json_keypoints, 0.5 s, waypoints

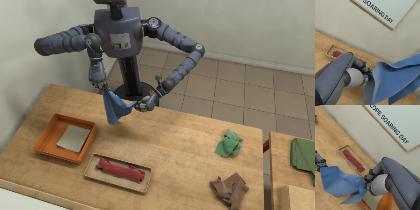R 549 -69 420, 0 5 -100, 100 -9 0, 0, tips 11 41 124, 21 44 124, 4 52 127, -12 47 122, -27 49 109. L 581 64 260, -12 -93 -36, -99 13 0, 0, tips 14 -43 125, 21 -53 126, 4 -51 126, -13 -47 121, -28 -48 110. Base. Camera 1196 131 1219, -53 5 -85, 11 99 -1
{"right": {"points": [548.4, -74.6, 539.7, 539.0, -68.2, 419.8, 558.9, -69.9, 419.8], "thumb": [11.1, 40.6, 123.7], "index": [20.5, 44.3, 123.5], "middle": [3.9, 51.6, 127.2], "ring": [-12.3, 47.0, 122.0], "little": [-27.4, 48.7, 109.4]}, "left": {"points": [595.0, 175.1, 303.6, 570.8, 65.3, 260.5, 590.6, 62.8, 260.4], "thumb": [13.8, -43.2, 125.4], "index": [20.7, -52.9, 126.2], "middle": [4.0, -50.6, 126.4], "ring": [-12.7, -47.2, 121.2], "little": [-28.1, -48.5, 109.6]}, "base": [0.0, 0.0, 0.000]}

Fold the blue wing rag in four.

{"right": {"points": [551.0, -87.6, 517.5, 540.7, -76.3, 398.1, 561.1, -76.6, 398.0], "thumb": [16.0, 53.2, 119.4], "index": [20.4, 39.4, 121.4], "middle": [4.9, 44.1, 123.3], "ring": [-12.3, 47.5, 122.0], "little": [-27.1, 49.4, 109.3]}, "left": {"points": [580.4, 207.3, 361.7, 559.7, 105.2, 301.2, 579.6, 103.1, 301.2], "thumb": [16.8, -61.9, 118.8], "index": [20.2, -41.1, 121.8], "middle": [4.7, -43.9, 123.3], "ring": [-12.6, -47.5, 121.6], "little": [-28.0, -48.4, 109.6]}}
